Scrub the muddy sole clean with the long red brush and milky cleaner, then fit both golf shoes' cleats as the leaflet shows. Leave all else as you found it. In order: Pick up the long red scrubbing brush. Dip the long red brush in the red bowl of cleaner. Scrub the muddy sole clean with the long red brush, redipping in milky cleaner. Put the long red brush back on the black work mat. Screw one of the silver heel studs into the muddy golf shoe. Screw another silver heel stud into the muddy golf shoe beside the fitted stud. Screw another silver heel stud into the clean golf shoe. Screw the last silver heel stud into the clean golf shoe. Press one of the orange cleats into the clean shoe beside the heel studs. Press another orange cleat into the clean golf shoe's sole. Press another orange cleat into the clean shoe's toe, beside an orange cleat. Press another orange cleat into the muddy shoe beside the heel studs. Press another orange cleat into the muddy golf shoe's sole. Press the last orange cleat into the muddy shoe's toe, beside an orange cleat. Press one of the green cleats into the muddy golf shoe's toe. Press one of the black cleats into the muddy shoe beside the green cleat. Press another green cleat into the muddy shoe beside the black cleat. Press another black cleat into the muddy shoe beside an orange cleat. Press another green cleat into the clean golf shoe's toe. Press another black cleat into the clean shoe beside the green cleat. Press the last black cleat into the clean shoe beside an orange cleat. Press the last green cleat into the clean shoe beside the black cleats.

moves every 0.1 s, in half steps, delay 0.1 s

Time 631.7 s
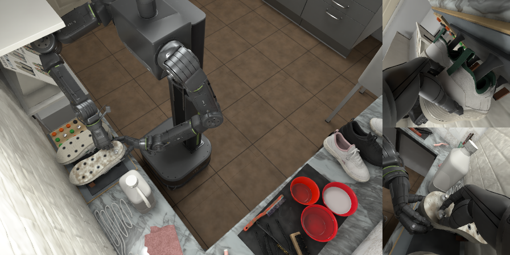C561 R411772378504600506544503410006t508525605i517550606m505538558r491535552l481535547e360689448 L415787378425493434566500425066t513507604i517431606m503427605r489425602l477428592e523746404

Rt509514496
Ri500487496
Rt505498500i498503500
Rt504495500i497505500
Rt502496500i499505500
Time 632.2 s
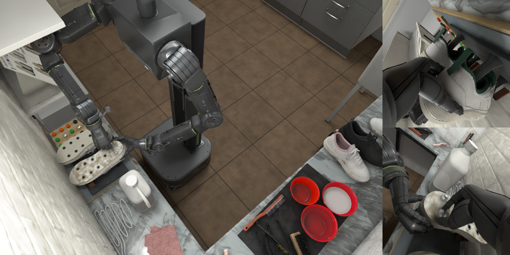C561 R411772379504600506544503410010t513522605i513552606m505538558r491535552l481535547e360689448 L415787378425493434566500425066t513507604i517431606m503427605r489425602l477428592e523746404

Rt495498500i504503500 Lr501506500l501503500
Rt489502500i510499500
Rt487505500i512495500
Rt491507499i509494499
Rt499509499i502492498
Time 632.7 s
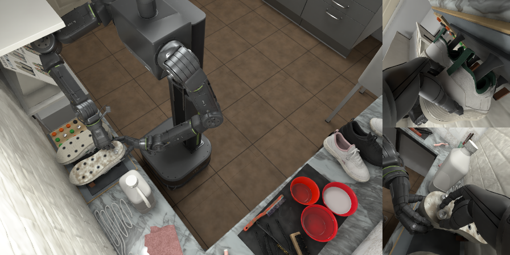C561 R411772379504600506544503410008t501524605i525551606m505538558r491535552l481535547e360689448 L415787378425493434566500425066t513507604i517431606m503427605r490425602l477428592e523746404

Rt507512499i496488497
Rt510513498i493486496
Rt511508499i494490497
hold
Rt511507498i495491496 Ll500504501
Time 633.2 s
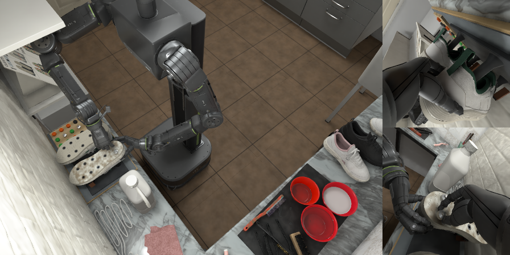C561 R411772378504600506544503410001t504529605i522547606m505538558r491535552l481535547e360689448 L415787378425493434566500425066t512507604i517431606m504427605r490425602l477428592e523746404

Ri495491496
Rt511510497i495490495
Rt511511496
Rt511513496i497488495
hold
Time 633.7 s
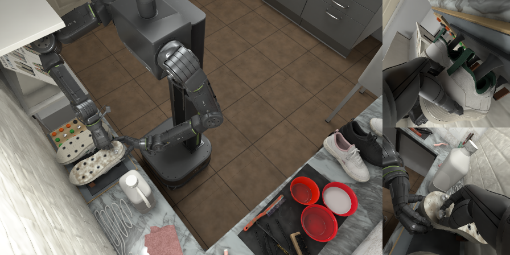C561 R411772378504600506544503410006t508525605i517550606m505538558r491535552l481535547e360689448 L415787378425493434566500425066t513507604i517431606m504427605r490425602l477429592e523746404

hold
Rt505499500i498502500
Rt504496500i497505500
Rt503496500i498505500
Rt498497500i502503500
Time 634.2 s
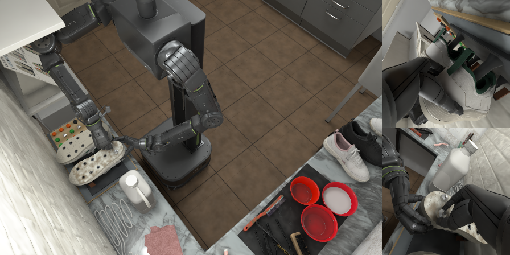C561 R411772379504600506544503410012t514521605i513554606m505538558r491535552l481535547e360689448 L415787378425493434566500425066t513507604i517431606m504427605r490425602l477429592e523746404

Rt492500500i508500500
Rt487504500i511497500
Rt488506500i511495500
Rt495508499i505493499
Rt504511499i498489498
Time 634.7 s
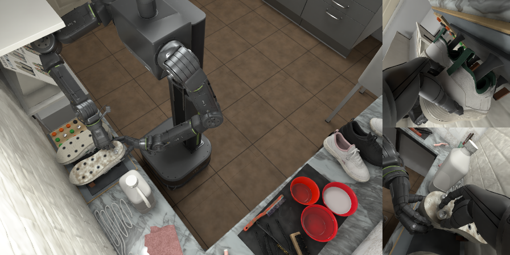C561 R411772379504600506544503410006t500525605i526550606m505538558r491535552l481535547e360689448 L415787378425493434566500425066t513507604i517431606m504427605r490425602l477429592e523746404

Rt510513498i493486496
Rt512508499
hold
Ri495491496
Rt510508498
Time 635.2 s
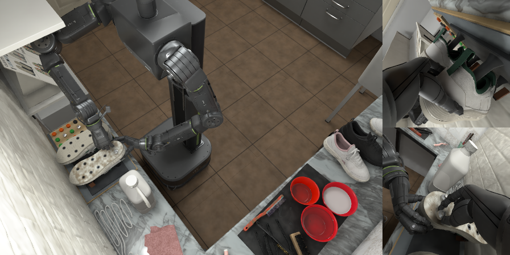C561 R411772378504600506544503410002t505528605i522547606m505538558r491535552l481535547e360689448 L415787378425493434566500425066t513507604i517431606m504427605r490425602l477429592e523746404

Rt510510497i495490495
Rt510511496i495489495
Rt511512496
Ri497488495
hold
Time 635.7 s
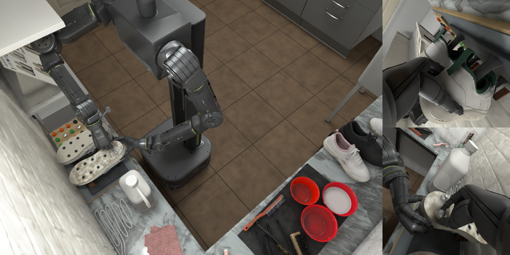C561 R411772378504600506544503410007t510525605i515550606m505538558r491535552l481535547e360689448 L415787378425493434566500425066t513507604i517431606m504427605r490425602l477429592e523746404

Rt505500500i498501500
Rt504497500i498503500
Rt503496500i498505500
Rt500497500i500504500
Rt494499500i506502500
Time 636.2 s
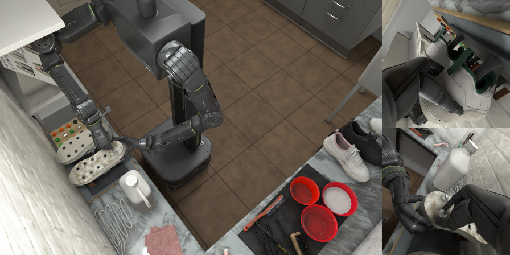C561 R411772379504600506544503410013t514521605i513554606m505538558r491535552l481535547e360689448 L415787378425493434566500425066t513507604i517431606m504427605r490425602l477429592e523746404

Rt489502500i511498500
Rt487505500i512495500
Rt492507499i508493499
Rt500510499i500491498
Rt508513499i494487497
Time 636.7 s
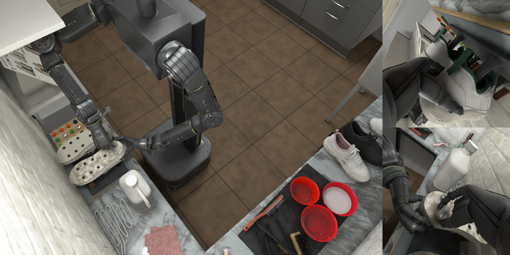C561 R411772379504600506544503410003t501527605i525548605m505538558r491535552l481535547e360689448 L415787378425493434566500425066t513507604i517431606m503427605r490425602l477429592e523746404

Rt510513498i492487496
Rt511508499i495490497
R500500502i496491496
Rt511508498i496491496
Rt511510497i495490495
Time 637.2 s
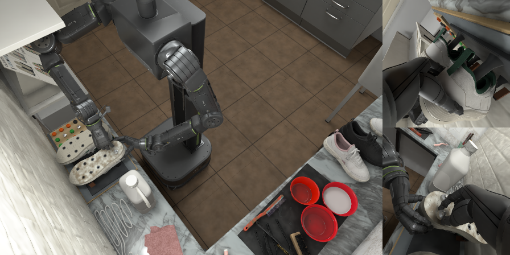C561 R411772378504600506544503410002t505528605i521548606m505538558r491535552l481535547e360689448 L415787378425493434566500425066t513507604i517431606m504427605r490425602l477429592e523746404

Rt511511496 Lm500514498l501503500
Rt511512496i496489495
hold
hold
Rt508514496i499487496
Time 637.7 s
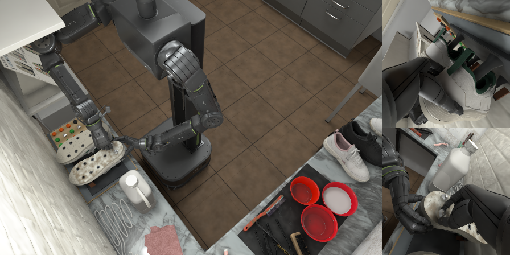C561 R411772378504600506544503410007t511525605i515550606m505538558r491535552l481535547e360689448 L415787378425493434566500425066t513507604i517431606m503427606r490425602l477429592e523746404

Rt504499499i498502500
Rt503496499i498505500
Rt501496500
Rt496497500i503503500
Rt491500500i509500500
